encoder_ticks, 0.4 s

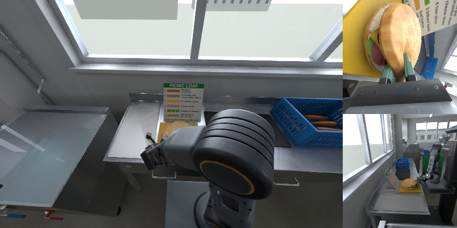R joints -60 11 140 -71 59 55, 340 177 98, 71 -40 -59, 51 -29 81, 21. Torso joints 519. Base. Camera 21 170 648, 70 3 -72, 4 -100 0
1369,2170,3636,1240,2718,2675,21,519,0,0,2048

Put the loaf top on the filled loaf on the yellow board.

1370,2170,3636,1240,2719,2674,36,519,0,0,2048
